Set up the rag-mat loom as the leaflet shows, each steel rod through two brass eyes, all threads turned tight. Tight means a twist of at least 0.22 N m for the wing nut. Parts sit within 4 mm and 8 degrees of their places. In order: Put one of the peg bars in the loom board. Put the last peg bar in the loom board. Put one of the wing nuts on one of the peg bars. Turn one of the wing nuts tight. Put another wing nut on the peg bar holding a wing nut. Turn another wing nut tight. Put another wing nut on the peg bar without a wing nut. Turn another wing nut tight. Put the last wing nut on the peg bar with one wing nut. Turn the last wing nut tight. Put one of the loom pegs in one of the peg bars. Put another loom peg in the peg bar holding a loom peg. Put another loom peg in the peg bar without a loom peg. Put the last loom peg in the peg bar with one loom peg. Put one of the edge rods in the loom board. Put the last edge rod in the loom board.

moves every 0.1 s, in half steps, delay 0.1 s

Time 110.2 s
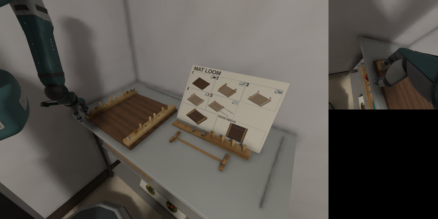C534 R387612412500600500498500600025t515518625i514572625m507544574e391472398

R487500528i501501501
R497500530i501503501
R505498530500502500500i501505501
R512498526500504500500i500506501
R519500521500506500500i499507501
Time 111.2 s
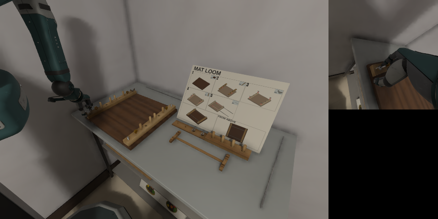C534 R390612420500600500502500600028t515518625i516579626m507544574e393471397

R512500476i499498499
R504502474
R496502474i500495499
R488502474500496500500i500494500
R483500477500494500500i501492500
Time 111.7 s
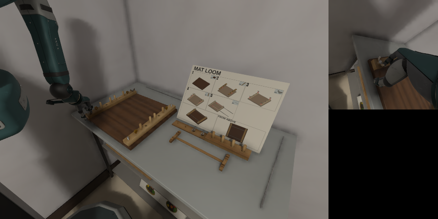C534 R392612414500600500503500600030t515518625i514582625m507544574e395472397

R479502484500494500500i501491500
R477502494500494500500i502492500
R475502502500492500500i502494500
R475500510500492500500
R481500520
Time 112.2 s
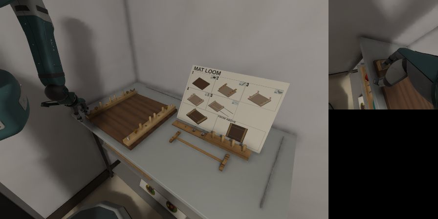C534 R387612412500600501498499600025t515518625i515572625m507544574e391473398

R487500528
R497498528i500503500
R506498526i500505500
R506498518500502500500i500507501
Ri499508501
